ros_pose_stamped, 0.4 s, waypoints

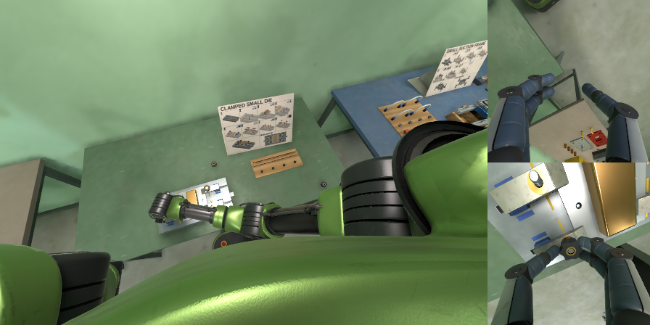R 302 271 95, -4 -13 -99, -27 -95 14, 26, tips 0 -22 145, 12 21 147, -12 21 147. L 90 718 351, 0 0 -100, -80 60 0, 40, tips 0 29 145, 12 -28 146, -12 -29 147. Base. Camera 92 -11 957, 42 -11 -90, -25 -97 0
right_pose: {position: {x: 0.3020, y: 0.2707, z: 0.0949}, orientation: {x: 0.988, y: -0.137, z: -0.010, w: 0.067}}
right_gripper: {position: 0.0260}
right_thumb: {thumb_x: 0.0000, thumb_y: -0.0221, thumb_z: 0.1454}
right_index: {index_x: 0.0115, index_y: 0.0212, index_z: 0.1465}
right_middle: {middle_x: -0.0115, middle_y: 0.0207, middle_z: 0.1469}
left_pose: {position: {x: 0.0897, y: 0.7177, z: 0.3514}, orientation: {x: 0.448, y: -0.894, z: 0.001, w: 0.000}}
left_gripper: {position: 0.0404}
left_thumb: {thumb_x: 0.0000, thumb_y: 0.0289, thumb_z: 0.1449}
left_index: {index_x: 0.0115, index_y: -0.0284, index_z: 0.1463}
left_middle: {middle_x: -0.0115, middle_y: -0.0290, middle_z: 0.1465}
base: {forward: 0.0000, left: 0.0000, turn_left: 0.000}

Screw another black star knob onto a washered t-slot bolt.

right_pose: {position: {x: 0.2993, y: 0.2686, z: 0.0945}, orientation: {x: 0.988, y: 0.135, z: 0.007, w: 0.070}}
right_gripper: {position: 0.0372}
right_thumb: {thumb_x: 0.0000, thumb_y: -0.0276, thumb_z: 0.1453}
right_index: {index_x: 0.0115, index_y: 0.0273, index_z: 0.1465}
right_middle: {middle_x: -0.0115, middle_y: 0.0271, middle_z: 0.1469}
left_pose: {position: {x: 0.0895, y: 0.7176, z: 0.3513}, orientation: {x: 0.448, y: -0.894, z: 0.001, w: 0.000}}
left_gripper: {position: 0.0407}
left_thumb: {thumb_x: 0.0000, thumb_y: 0.0295, thumb_z: 0.1448}
left_index: {index_x: 0.0115, index_y: -0.0280, index_z: 0.1460}
left_middle: {middle_x: -0.0115, middle_y: -0.0286, middle_z: 0.1465}
base: {forward: 0.0001, left: 0.0001, turn_left: 0.000}
